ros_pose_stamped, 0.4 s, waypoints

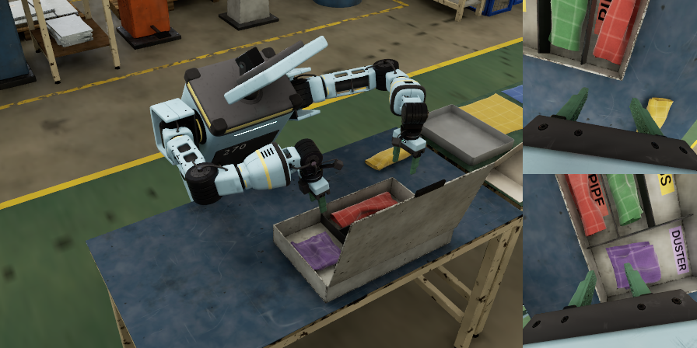R 515 21 157, 2 22 -97, 99 -11 0, 51. L 490 416 135, 0 -1 -100, -100 0 0, 75. Base. Camera 1538 -817 1272, -68 42 -61, 53 85 -1
right_pose: {position: {x: 0.5150, y: 0.0210, z: 0.1570}, orientation: {x: -0.741, y: -0.661, z: -0.084, w: 0.077}}
right_gripper: {position: 0.0510}
left_pose: {position: {x: 0.4901, y: 0.4164, z: 0.1355}, orientation: {x: 0.709, y: -0.706, z: 0.006, w: 0.004}}
left_gripper: {position: 0.0751}
base: {forward: 0.0000, left: 0.0000, turn_left: 0.000}

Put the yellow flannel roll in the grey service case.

right_pose: {position: {x: 0.4827, y: -0.0499, z: 0.1659}, orientation: {x: -0.760, y: -0.646, z: -0.052, w: 0.048}}
left_pose: {position: {x: 0.4325, y: 0.4657, z: 0.1309}, orientation: {x: 0.712, y: -0.702, z: -0.003, w: 0.002}}
left_gripper: {position: 0.0781}
base: {forward: -0.0001, left: -0.0002, turn_left: 0.000}
